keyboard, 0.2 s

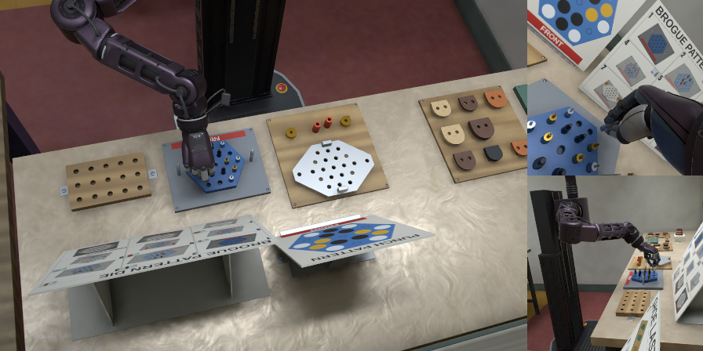R -38 1015 476, 2 100 -8, 24 -9 -97, 0, tips 13 32 103, 20 42 105, 5 48 105, -9 35 47, -18 34 43. Base. Camera 1908, 8 90 42, 100 -9 0

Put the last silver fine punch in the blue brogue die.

> d2 f17 s1 q1
